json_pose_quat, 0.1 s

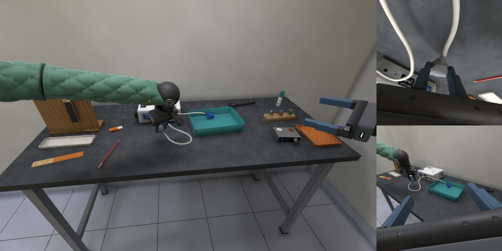R 552 -428 274, 79 59 -14, 61 -76 22, 110. L 797 43 75, 34 21 -92, -52 86 0, 33. Camera 153 -8 530, 82 -9 -57, -11 -99 0
{"right": {"position": [0.552, -0.428, 0.274], "rotation": [0.138, -0.686, -0.316, -0.641], "gripper": 0.110}, "left": {"position": [0.797, 0.043, 0.075], "rotation": [0.193, -0.263, 0.944, 0.055], "gripper": 0.033}}

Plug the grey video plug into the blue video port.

{"right": {"rotation": [0.138, -0.686, -0.315, -0.641]}, "left": {"position": [0.835, 0.081, 0.066], "rotation": [0.198, -0.141, 0.970, 0.030], "gripper": 0.023}}
